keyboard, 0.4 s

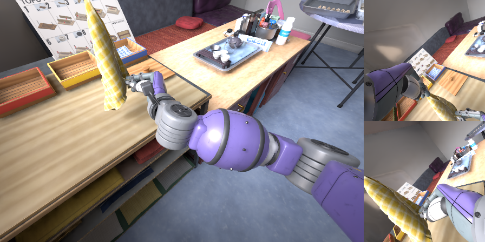R -142 263 363, -89 21 41, 42 0 91, 0, tips 14 45 124, 21 51 126, 3 47 125, -12 47 122. L -172 58 365, -5 99 13, 37 14 -92, 0, tips 12 -57 118, 20 -39 121, 3 -47 126, -12 -47 122. Base. Head 0 50. Camera 435, 0 77 64, 100 0 0

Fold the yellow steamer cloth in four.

R> a1 r6 s17 k2 q1 l5 L> a15 f2 e5
